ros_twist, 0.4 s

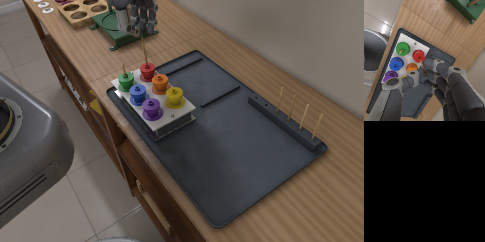R 574 216 241, 20 3 -98, 97 16 20, 2, tips 0 -13 176, 30 7 177, 0 12 179, -30 10 177. Camera 50 -412 690, 50 47 -73, 63 -77 -6

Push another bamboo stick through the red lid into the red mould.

twist: {linear: {x: 0.005, y: 0.004, z: -0.016}, angular: {x: -0.01, y: 0.06, z: 0.00}}
gripper: {position: 0.000}
thumb: {thumb_x: 0.000, thumb_y: 0.000, thumb_z: 0.000}
index: {index_x: 0.000, index_y: 0.000, index_z: 0.000}
middle: {middle_x: 0.000, middle_y: 0.000, middle_z: 0.000}
ring: {ring_x: 0.000, ring_y: 0.000, ring_z: 0.000}
